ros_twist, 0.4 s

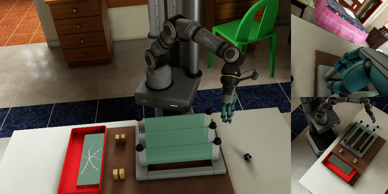R 451 405 174, 15 14 -98, 97 -21 12, 28, tips 12 19 104, 20 60 105, 5 60 105. Base. Camera 1310 466 937, -72 -32 -61, -34 94 -9

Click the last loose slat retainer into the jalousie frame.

twist: {linear: {x: 0.009, y: 0.071, z: -0.132}, angular: {x: 0.58, y: -0.17, z: -0.32}}
gripper: {position: 0.028}
thumb: {thumb_x: 0.000, thumb_y: 0.000, thumb_z: 0.000}
index: {index_x: 0.000, index_y: 0.000, index_z: 0.000}
middle: {middle_x: 0.000, middle_y: 0.000, middle_z: 0.000}
cmd_vel: {linear: {x: 0.000, y: 0.000}, angular: {z: 0.000}}
